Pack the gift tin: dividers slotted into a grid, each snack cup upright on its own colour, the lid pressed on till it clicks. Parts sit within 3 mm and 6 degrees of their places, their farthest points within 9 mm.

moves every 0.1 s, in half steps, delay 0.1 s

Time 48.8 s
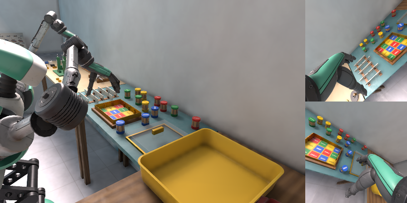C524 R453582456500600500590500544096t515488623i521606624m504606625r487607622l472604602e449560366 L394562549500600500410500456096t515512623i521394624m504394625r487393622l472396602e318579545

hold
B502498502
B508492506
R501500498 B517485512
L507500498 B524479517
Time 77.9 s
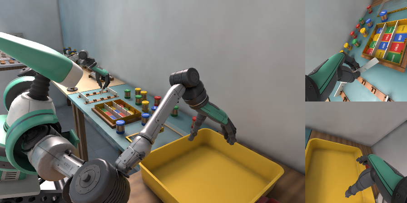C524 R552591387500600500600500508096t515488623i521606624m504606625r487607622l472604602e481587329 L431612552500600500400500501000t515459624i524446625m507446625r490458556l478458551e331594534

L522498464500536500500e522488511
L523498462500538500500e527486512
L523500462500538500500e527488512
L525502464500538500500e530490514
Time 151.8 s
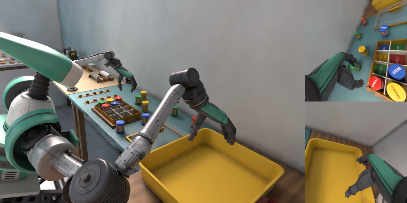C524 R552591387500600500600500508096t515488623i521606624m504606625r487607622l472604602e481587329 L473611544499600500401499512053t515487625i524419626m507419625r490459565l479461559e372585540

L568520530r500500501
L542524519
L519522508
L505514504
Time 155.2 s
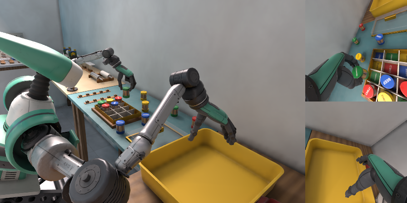C524 R552591387500600500600500508096t515488623i521606624m504606625r487607622l472604602e481587329 L466606528500600501401500512036t515480625i524429626m507429626r491459557l479460552e362584541

L492512491
Lr500499499l500499500
hold
hold
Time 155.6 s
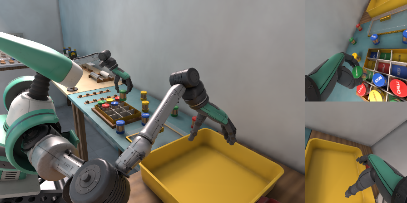C524 R552591387500600500600500508096t515488623i521606624m504606625r487607622l472604602e481587329 L464608526500600500401500512036t515480625i524429626m507429626r490458557l479459551e361585541

hold
L500508500
L502522501
L502542501
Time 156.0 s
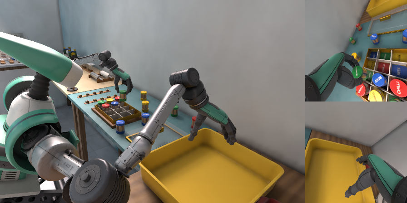C524 R552591387500600500600500508096t515488623i521606624m504606625r487607622l472604602e481587329 L465610526499600500401499512036t515480625i524429626m507429626r490458556l478458551e361586541

L500556500e486512501
L500554500
L500542500
L498530499
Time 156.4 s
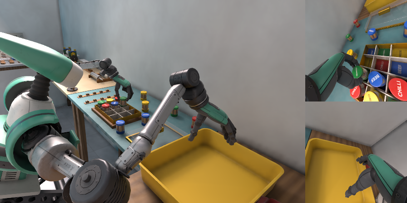C524 R552591387500600500600500508096t515488623i521606624m504606625r487607622l472604602e481587329 L465621526499600500401499512036t515480625i524429626m507429626r490458556l478458551e359589541

L498518499
L500508500
L500502500
hold
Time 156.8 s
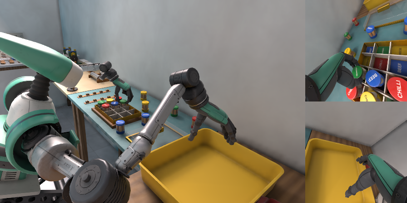C524 R551591387500600500600500508096t515488623i521606624m504606625r487607622l472604602e481587329 L465624526500600500401500512036t515480625i524429626m507429626r490458556l478458551e358589541

hold
Lt500494499i499503499m500503499
Lt500499500i500500501m500501500
Lt500501500i500499500m500499500
Lt500501500i500498500m500498500
Lt500502500i500498499m500497500
Lt500503500i500497500m500497500
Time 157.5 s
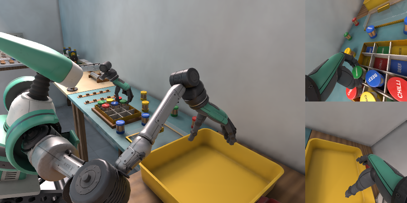C524 R552591387500600500600500508096t515488623i521606624m504606625r487607622l472604602e481587329 L465624526499600500401499512040t515482625i524427626m507427626r490458556l478458551e358589541

Lt500504500i500495500m500495500r500500503l500501501
Lt500501500m500497500r500501504l500502505
Lr500503504l500501504
Lr500501505l500501503
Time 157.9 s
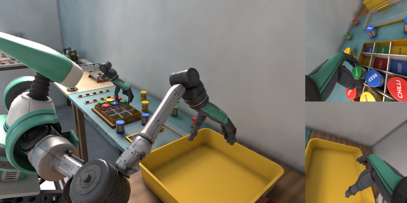C524 R552591387500600500600500508096t515488623i521606624m504606625r487607622l472604602e481587329 L465624526499600500401499512047t515485625i524422626m507423626r490459560l478460555e358589541

L500494500l500500502
L500484500i499500500r500500504
L500468503r500500502l501500502
L503452505r500500502
